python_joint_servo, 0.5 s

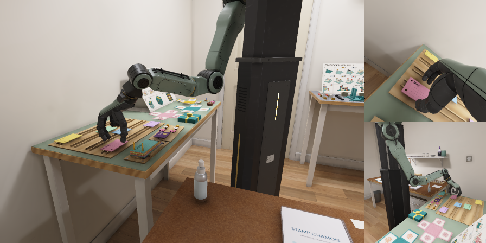R joints -99 18 86 -31 -84 58, 84 587 47, -1 0 -100, 78 63 -1, 58, tips 20 17 149, 31 94 150, 8 94 150, -13 49 80. Torso joints 695. Base. Camera -705 721 342, 84 -46 -30, -49 -87 -1
arm.servo_j([-1.725, 0.308, 1.502, -0.540, -1.465, 1.007])
arm.gripper.move(0.058)
arm.move_thumb(0.020, 0.017, 0.149)
arm.move_index(0.031, 0.094, 0.150)
arm.move_middle(0.008, 0.094, 0.150)
arm.move_ring(-0.013, 0.049, 0.080)
torso.move(0.695)
base.move(0.000, 0.000, 0.000)

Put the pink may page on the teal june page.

arm.servo_j([-1.723, 0.306, 1.463, -0.542, -1.434, 1.018])
arm.gripper.move(0.059)
arm.move_middle(0.008, 0.095, 0.150)
